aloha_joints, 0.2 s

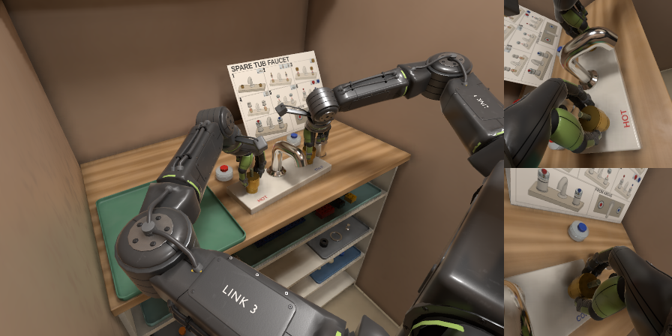R joints 116 42 -116 105 73 -93 113, 514 -269 65, -1 0 -100, 58 -82 0, 36, tips 16 22 124, 24 72 125, 6 73 125, -10 40 64, -21 39 58. L joints 91 16 -82 72 104 -65 -25, 538 -41 69, -1 1 -100, -20 98 1, 36, tips 14 -21 124, 24 -72 125, 6 -71 125, -10 -40 64, -21 -39 58. Torso joints 308. Base. Camera 111 354 505, 60 -56 -57, -69 -72 -1
[1.593, 0.288, -1.434, 1.254, 1.811, -1.131, -0.441, 0.37, 0.014, -0.021, 0.124, 0.024, -0.072, 0.125, 0.006, -0.071, 0.125, -0.010, -0.040, 0.064, -0.021, -0.039, 0.058, 2.030, 0.740, -2.029, 1.829, 1.271, -1.620, 1.980, 0.37, 0.016, 0.022, 0.124, 0.024, 0.072, 0.125, 0.006, 0.073, 0.125, -0.010, 0.040, 0.064, -0.021, 0.039, 0.058, 0.308, 0.000, 0.000, 0.000]

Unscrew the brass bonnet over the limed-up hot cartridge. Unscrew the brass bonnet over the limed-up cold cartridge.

[1.689, 0.341, -1.576, 1.447, 1.596, -0.982, 0.133, 0.22, 0.017, -0.042, 0.119, 0.022, -0.061, 0.123, 0.006, -0.061, 0.122, -0.010, -0.040, 0.062, -0.020, -0.039, 0.056, 2.046, 0.874, -2.014, 1.926, 1.184, -1.430, 1.652, 0.22, 0.016, 0.040, 0.119, 0.023, 0.063, 0.123, 0.006, 0.062, 0.122, -0.010, 0.040, 0.061, -0.020, 0.040, 0.056, 0.306, 0.000, 0.000, 0.000]
